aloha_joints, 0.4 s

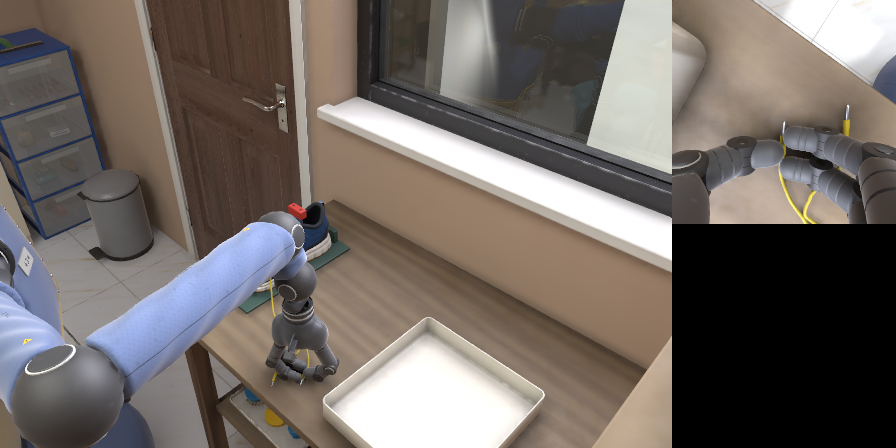R joints 141 64 -138 115 -81 17 -7, 629 -510 2, 0 0 -100, -76 65 0, 0, tips 0 -12 158, 15 8 160, -15 7 160. Torso joints 399. Base. Camera 374 -1256 961, 33 74 -59, 91 -42 -2
[2.453, 1.123, -2.409, 1.999, -1.415, 0.299, -0.115, 0.00, 0.000, -0.012, 0.158, 0.015, 0.008, 0.160, -0.015, 0.007, 0.160, 0.399, 0.000, 0.000, 0.000]

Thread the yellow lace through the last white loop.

[2.466, 1.094, -2.391, 1.949, -1.444, 0.342, -0.254, 0.00, 0.000, -0.005, 0.154, 0.015, 0.002, 0.157, -0.015, 0.002, 0.157, 0.399, 0.000, 0.000, 0.000]
